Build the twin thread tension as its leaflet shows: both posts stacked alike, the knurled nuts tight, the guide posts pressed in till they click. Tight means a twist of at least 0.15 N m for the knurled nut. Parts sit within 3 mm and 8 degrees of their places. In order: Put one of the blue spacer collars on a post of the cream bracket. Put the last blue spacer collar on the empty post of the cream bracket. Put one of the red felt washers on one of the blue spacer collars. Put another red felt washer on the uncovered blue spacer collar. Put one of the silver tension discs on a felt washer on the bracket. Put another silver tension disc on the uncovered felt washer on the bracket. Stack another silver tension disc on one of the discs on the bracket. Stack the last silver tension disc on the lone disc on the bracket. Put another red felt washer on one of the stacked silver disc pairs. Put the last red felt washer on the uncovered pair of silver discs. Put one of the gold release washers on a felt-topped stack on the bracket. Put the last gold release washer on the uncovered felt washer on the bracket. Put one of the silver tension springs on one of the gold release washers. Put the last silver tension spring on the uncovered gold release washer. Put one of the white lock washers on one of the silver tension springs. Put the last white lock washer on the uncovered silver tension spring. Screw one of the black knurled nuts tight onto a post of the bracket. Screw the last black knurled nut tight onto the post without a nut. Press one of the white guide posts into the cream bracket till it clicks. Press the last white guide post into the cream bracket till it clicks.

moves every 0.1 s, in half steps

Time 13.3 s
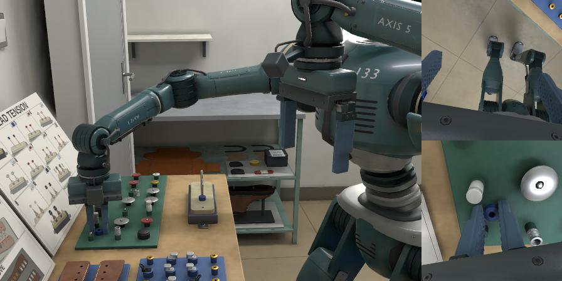C518 R435628488500600500598500520017e479558547 L535558413501600500457501590110e594524369

R500480500
R504460505500498500500
R528448524500480500500
R557452547500462500500
R582460567500446500500e514468603
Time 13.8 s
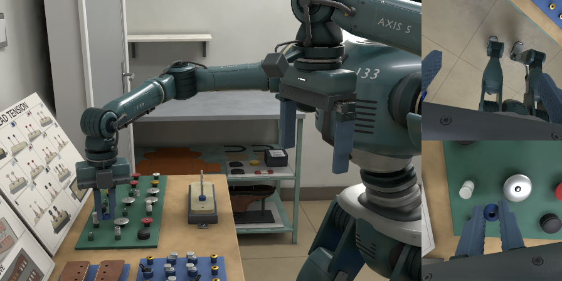C518 R441619492499600500594501534017e480554556 L535558413501600500457500590110e594524369

R594466578501438498500
R602470585501434498500
R603472583501434498500
R604472584501432498500
R602472585501432498500
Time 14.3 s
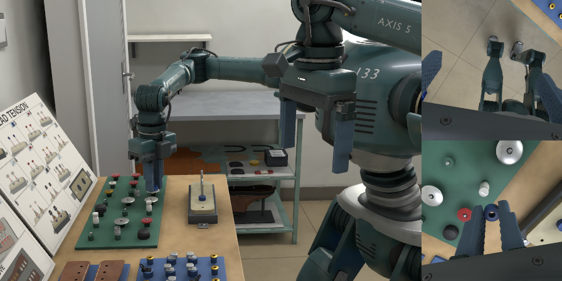C518 R467611513499600500561501580017e490549584 L535558413501600500457500590110e594524369

R600472584501434498500
R601474582501432498500
R587482570501434498500
R564492553503440499500
R537502532503458499500
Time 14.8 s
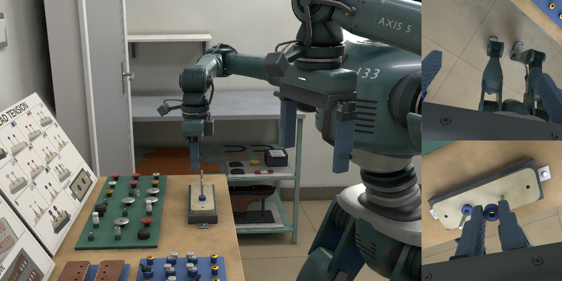C518 R490606531499600499507501600017e507549604 L535558413501600500457500590110e594524369

R517510514501478498500
R505510503501492498500
hold
hold
hold
R500502500
